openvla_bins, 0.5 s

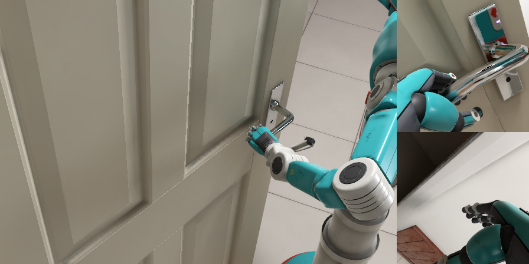R 128 -341 1466, -4 66 75, -93 -30 21, 63, tips 10 -8 81, 14 69 82, 3 70 83, -8 70 80, -19 69 68. L 147 13 1381, 8 6 99, 65 75 -10, 18, tips 10 -17 82, 14 -45 83, 3 -45 83, -8 -45 80, -18 -47 72. Camera 2031, 4 -66 -75

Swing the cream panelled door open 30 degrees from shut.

128 128 128 128 128 128 255 128 128 128 128 128 128 128 128 128 128 128 128 128 128 128 145 143 117 127 136 134 74 128 128 128 128 128 128 128 128 128 128 128 128 128 128 128
